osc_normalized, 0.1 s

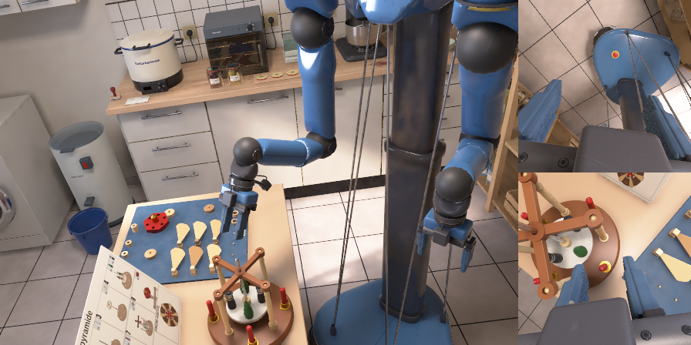R 479 -232 226, 49 1 -87, 1 -100 0, 42. L 220 235 175, 0 0 -100, 0 -100 0, 94. Base. Camera 1005 470 1008, -56 -60 -57, -65 75 -14

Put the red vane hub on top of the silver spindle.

[-0.013, -0.145, -0.003, 0.010, 0.009, -0.018, 0.11, 0.000, 0.000, 0.000, 0.000, 0.000, 0.000, -1.00, 0.000, 0.000, 0.000]
